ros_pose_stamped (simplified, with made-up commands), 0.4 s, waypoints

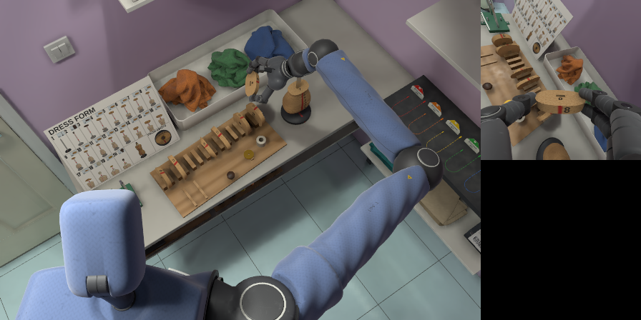R 922 -88 302, 18 64 -74, 95 10 31, 76, tips 0 -55 177, 15 41 178, -15 47 178. Base. Camera -58 -271 1668, 44 12 -89, 16 -99 -5
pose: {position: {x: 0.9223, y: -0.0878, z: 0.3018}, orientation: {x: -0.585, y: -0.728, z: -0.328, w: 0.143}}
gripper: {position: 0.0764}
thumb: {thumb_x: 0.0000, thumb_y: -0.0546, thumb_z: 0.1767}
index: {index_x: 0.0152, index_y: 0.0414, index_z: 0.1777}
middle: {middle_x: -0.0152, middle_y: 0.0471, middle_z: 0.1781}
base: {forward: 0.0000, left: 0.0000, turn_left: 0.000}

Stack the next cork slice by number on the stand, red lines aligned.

pose: {position: {x: 0.9710, y: -0.1636, z: 0.3724}, orientation: {x: -0.653, y: -0.507, z: -0.520, w: 0.214}}
gripper: {position: 0.0614}
thumb: {thumb_x: 0.0000, thumb_y: -0.0490, thumb_z: 0.1757}
index: {index_x: 0.0152, index_y: 0.0404, index_z: 0.1776}
middle: {middle_x: -0.0152, middle_y: 0.0389, middle_z: 0.1773}
